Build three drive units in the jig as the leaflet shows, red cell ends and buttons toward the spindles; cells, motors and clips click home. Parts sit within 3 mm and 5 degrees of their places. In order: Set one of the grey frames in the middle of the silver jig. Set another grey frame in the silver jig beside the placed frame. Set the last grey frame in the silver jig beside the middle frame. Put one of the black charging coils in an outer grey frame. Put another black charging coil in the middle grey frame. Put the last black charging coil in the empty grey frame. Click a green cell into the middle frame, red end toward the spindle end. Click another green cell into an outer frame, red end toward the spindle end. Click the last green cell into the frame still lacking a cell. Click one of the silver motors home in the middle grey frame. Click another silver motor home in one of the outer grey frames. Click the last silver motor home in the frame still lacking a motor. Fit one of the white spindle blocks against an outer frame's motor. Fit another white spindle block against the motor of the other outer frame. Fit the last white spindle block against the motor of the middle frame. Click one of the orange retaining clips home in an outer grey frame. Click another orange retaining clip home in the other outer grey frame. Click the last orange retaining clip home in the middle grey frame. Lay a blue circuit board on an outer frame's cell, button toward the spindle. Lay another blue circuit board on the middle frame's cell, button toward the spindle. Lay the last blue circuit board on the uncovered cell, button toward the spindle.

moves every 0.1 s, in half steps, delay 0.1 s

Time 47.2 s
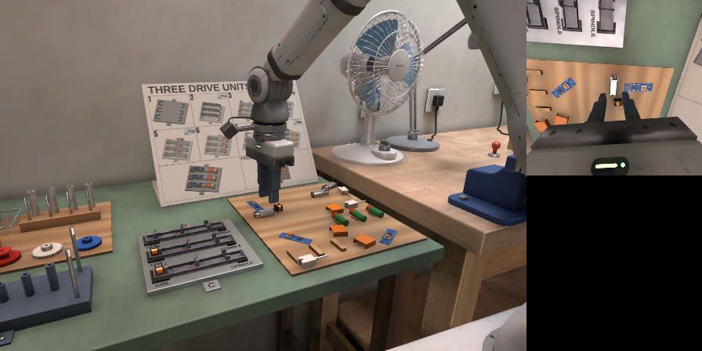C520 R500576418499600499448500585029e549463360

R521498519501498498500
R507500508
hold
hold
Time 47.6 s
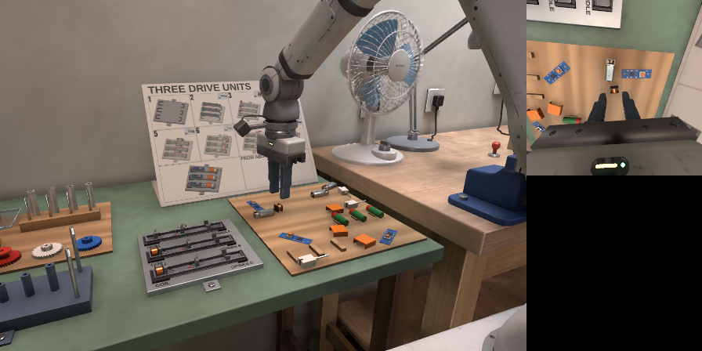C520 R505576422500600499447500585029e551463362

hold
R498508499
R497516498
R497524498
R498526499
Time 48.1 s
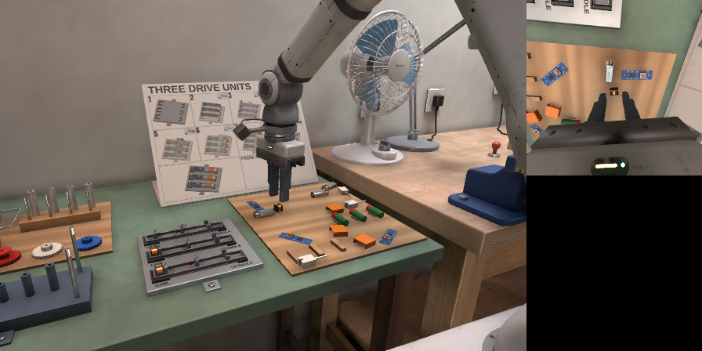C520 R504578422500600499447500585029e550464362

R498522499
R498516499
R500510500
R500508500
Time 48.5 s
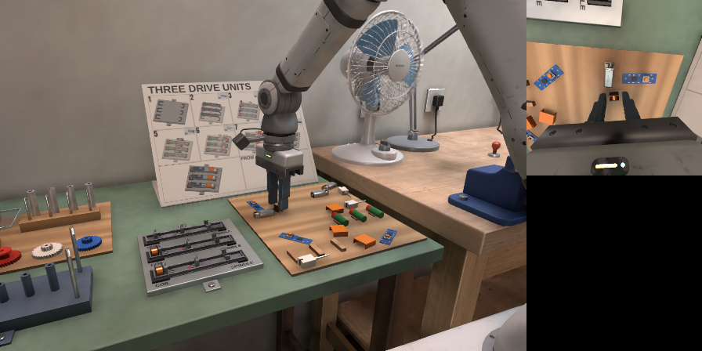C520 R504582422500600499447500585029e548465365

hold
hold
R500498500500500500471
hold
hold
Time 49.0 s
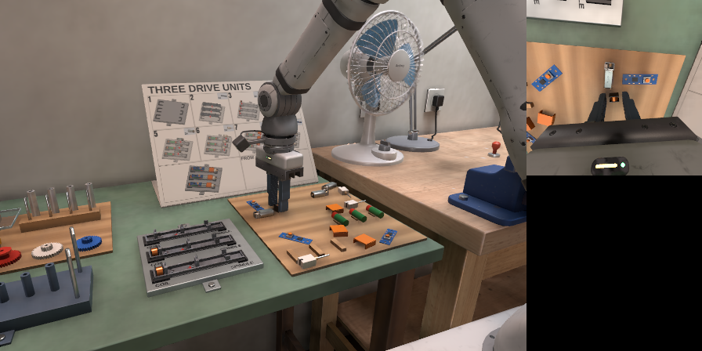C520 R504583422500600499447500585028e548466365

hold
hold
hold
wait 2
R501494498
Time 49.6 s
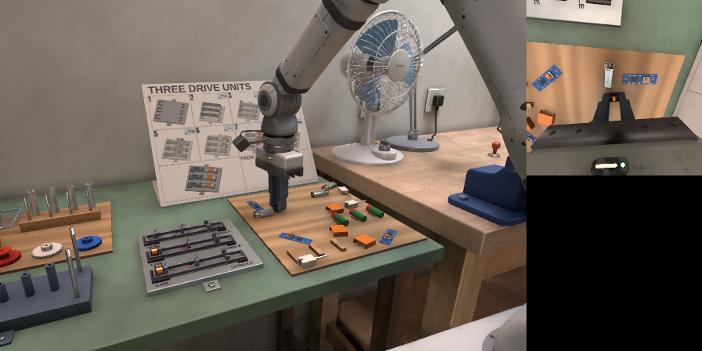C520 R504583422500600499447500585017e548466365

R501484498
R498468499
R491458495
R471464482502502501500
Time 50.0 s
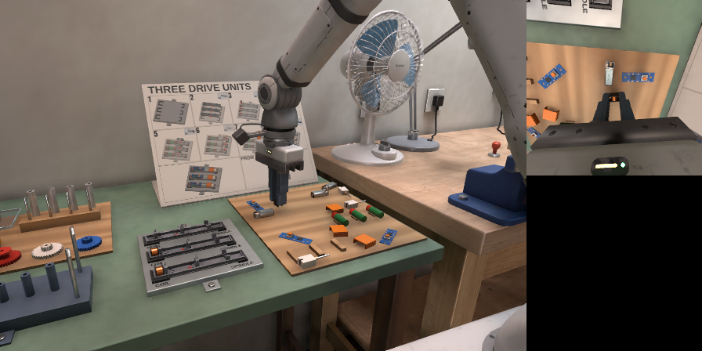C520 R504578422500600499447500585017e549464363

R446476468504504501500
R419488455504506501500
R397496443503508502500
R387500437505510504500
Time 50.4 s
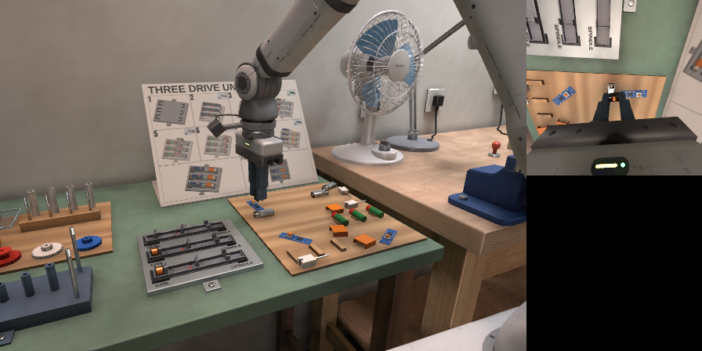C520 R488574412499600502450498587017e544464357

R383500435505510504500
R383500435505510504500
R385500436505508504500
R389500437505508504500
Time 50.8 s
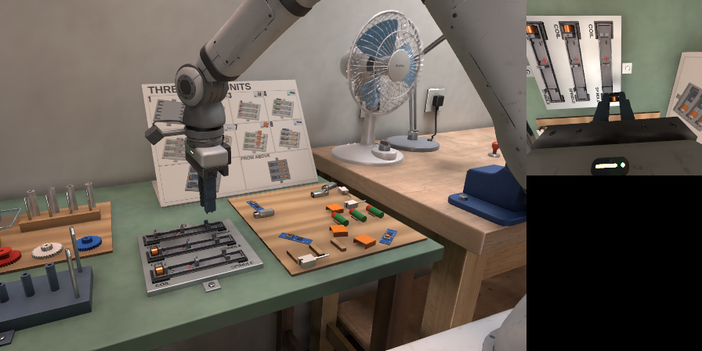C520 R466574400498600506456494590017e535467353

R397502440505508504500
R419504455502506504500
R446508468500504503500
R474508485
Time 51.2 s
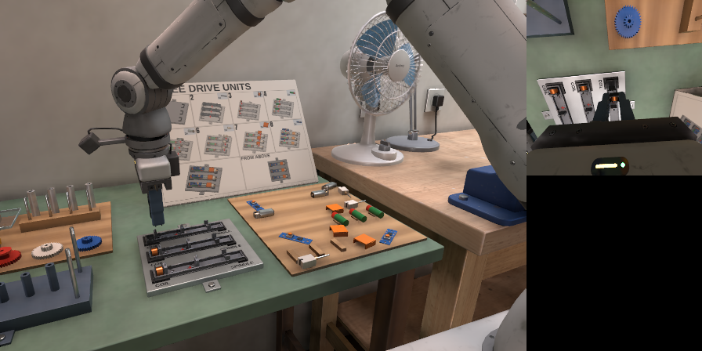C520 R446575388496600509461491592017e523473349

R489510494
hold
hold
hold
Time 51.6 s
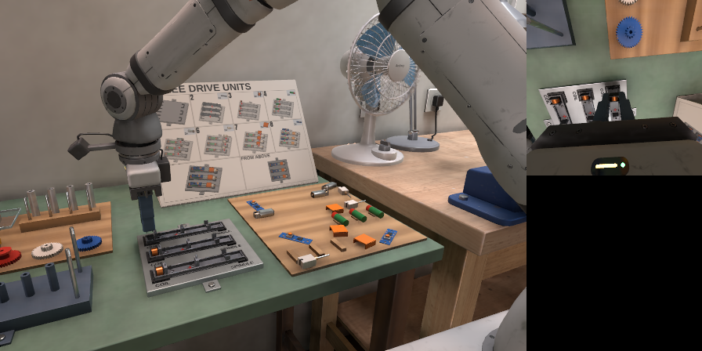C520 R444576387496600508461491592017e521474349

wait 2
R500502500
R500506500502500501500
R500510500
R500512500
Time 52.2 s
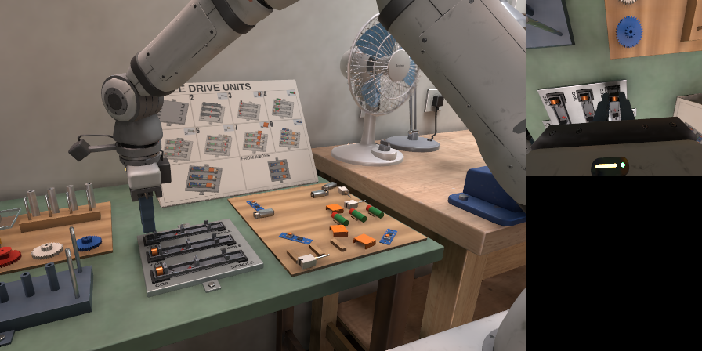C520 R444577387496599509461490592017e521474349

R500512500
R503510500
R503508500
R502506501
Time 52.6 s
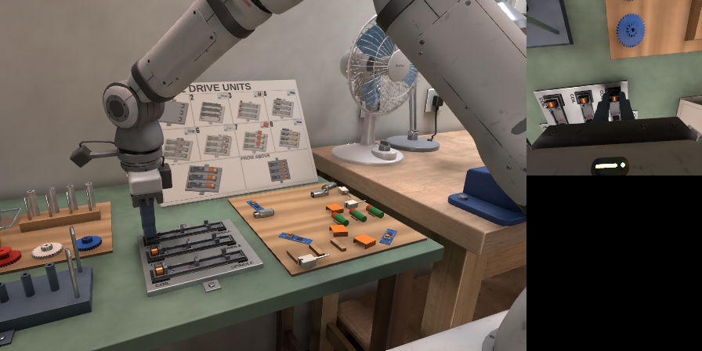C520 R444580387495599509461490592017e521475349

R501504498
R501502498498500499500
R500502497492500497500
R499506502486500495500
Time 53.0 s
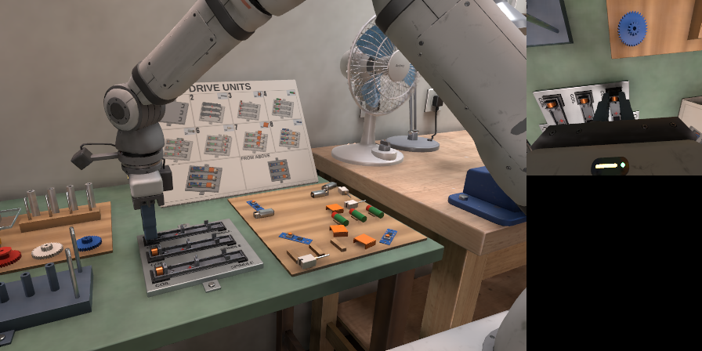C520 R445580387496600508461491592017e520475349

R499508502486500495500
R499506502491500495500
R500502500494500498500
R500502500
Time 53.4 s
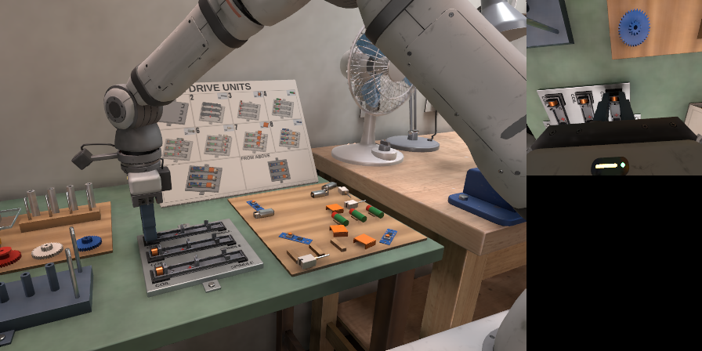C520 R444581387500600499461501592017e518478352

hold
hold
R500502500500500500512
hold
hold
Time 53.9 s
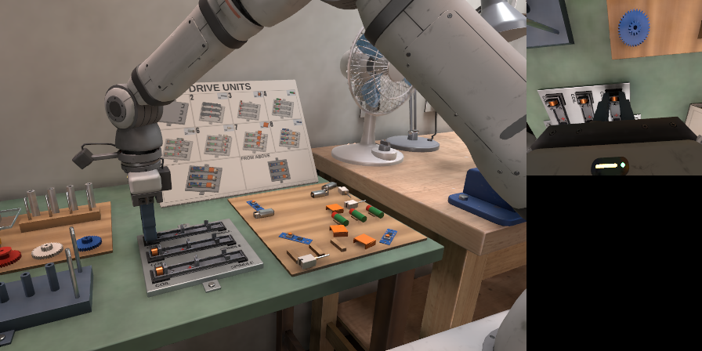C520 R444581387499600499461501592017e518478352

hold
hold
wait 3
R501492498
R501484498
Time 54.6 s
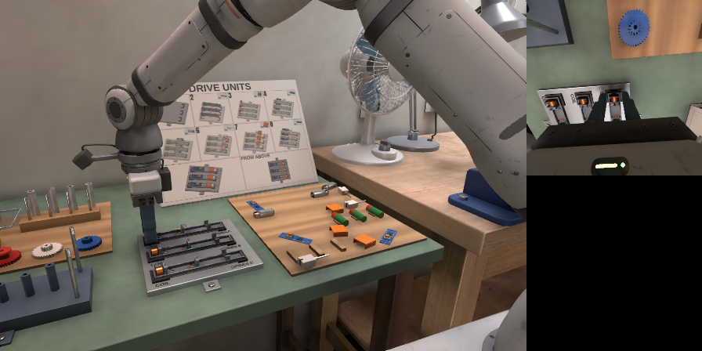C520 R444582387499600499461501592029e518478352

R504474501501502498500
R512468504501506498497
R535476510500516500500
R565488515499528502500
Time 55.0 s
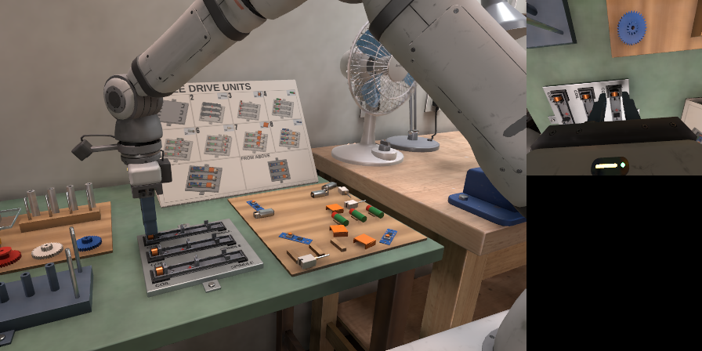C520 R445577388500600500463500593029e520476351

R594496522500542500500
R613498527500550500500
R625498528500556500500
R629498529500558500500
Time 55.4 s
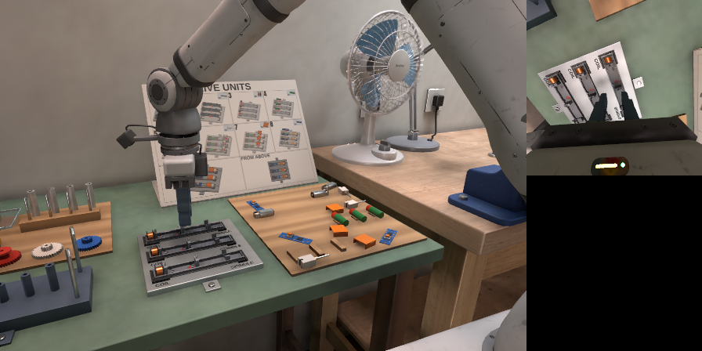C520 R463575392499600499490500600026e532468351

R629500529500556500500
R628500531498556499500
R628498531500558497500
R630498532500558497500
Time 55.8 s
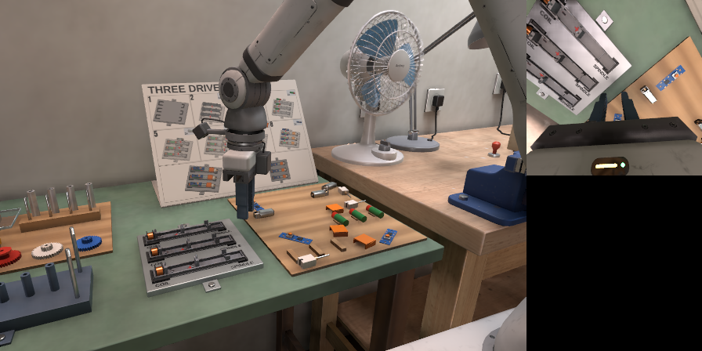C520 R491575399498600499532501595026e547460351

R631500530501556498500
R628500531501556498500
R628500531501556498500
R625500531498556499500
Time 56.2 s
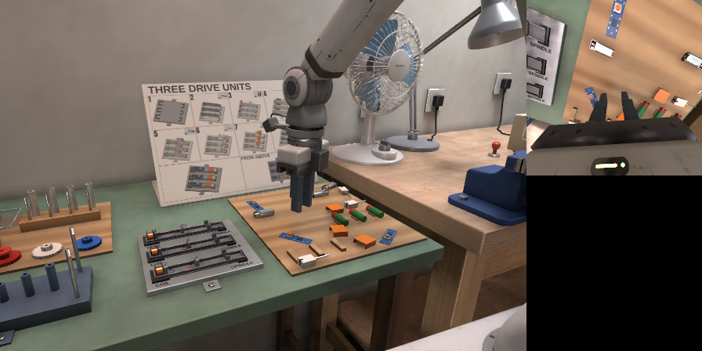C520 R518575405499600500568501573026e561456349

R610498527498550499500
R591498523500540497500
R559500515502526497500
R531500509501512498500
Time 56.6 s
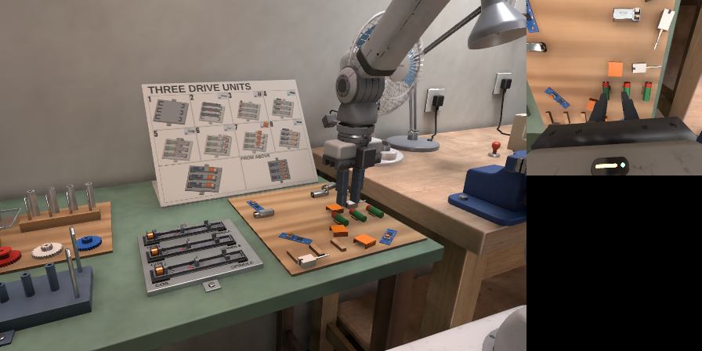C520 R541575411499600499590502544026e570454348

R510500503
hold
hold
R500508503501502498500
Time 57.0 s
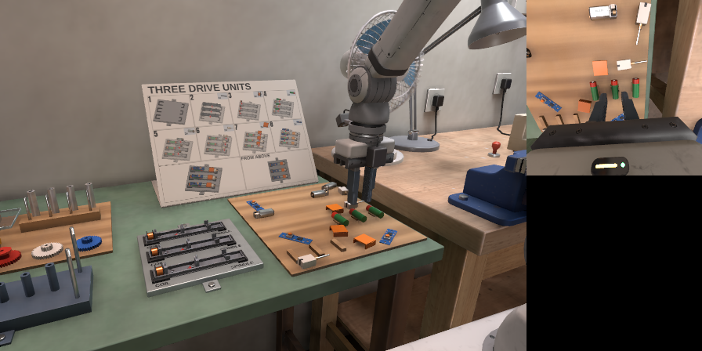C520 R545575412499600500592501539026e571454348

R502518504
R500526503
R500528503
R499524502
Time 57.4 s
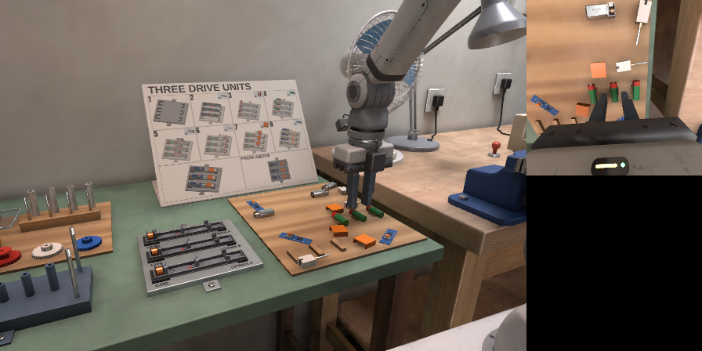C520 R546579413500600500592500538026e570454351

R499518502
R500510500
R500506500
R500504500
